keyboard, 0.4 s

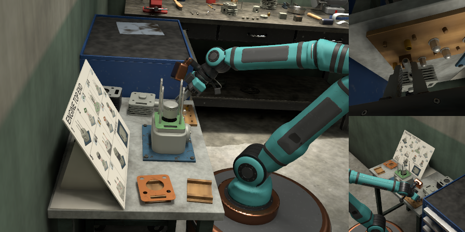R 79 682 1489, -61 79 -5, 9 0 -100, 17. Camera 728, 4 45 89, 100 -9 0

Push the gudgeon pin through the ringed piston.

> f4
